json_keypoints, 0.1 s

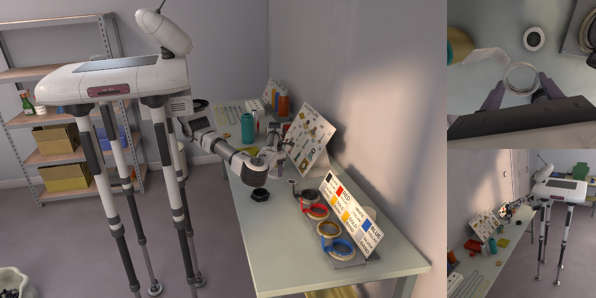R 596 21 878, 1 0 -100, 33 -94 1, 70. Base. Camera 247 -1196 1669, 8 88 -46, 99 -13 -8
{"arm": {"points": [595.5, 21.9, 998.4, 581.0, 63.9, 878.1, 611.2, -21.1, 878.7]}, "base": [0.0, 0.0, 0.000]}

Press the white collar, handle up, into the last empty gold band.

{"arm": {"points": [615.2, -6.0, 1041.4, 592.4, 27.1, 921.4, 637.4, -39.4, 921.4]}}
